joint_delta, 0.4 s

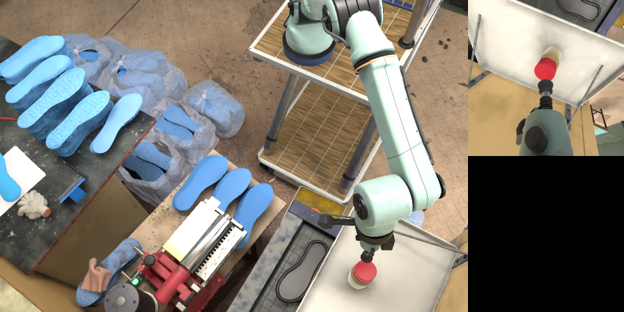R joints -37 46 10 66 -11 53 -73, 857 386 589, 22 17 -96, -82 -50 -28, 40. Camera 1135 333 1475, -34 -32 -88, -54 83 -10

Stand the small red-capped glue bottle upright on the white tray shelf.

R489366473699513385513500
